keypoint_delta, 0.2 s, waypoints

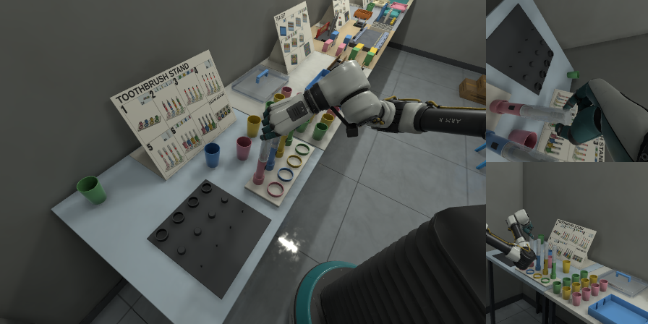R 102 411 458, -35 82 45, -77 2 -64, 14, tips 16 26 125, 16 65 126, 7 45 63, -11 43 56, -22 42 51. Base. Camera 643, 6 76 65, 100 -8 0

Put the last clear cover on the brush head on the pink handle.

R500507500489500490511499508t501512497i501489497m500500500r500500500l500500500 B500500500
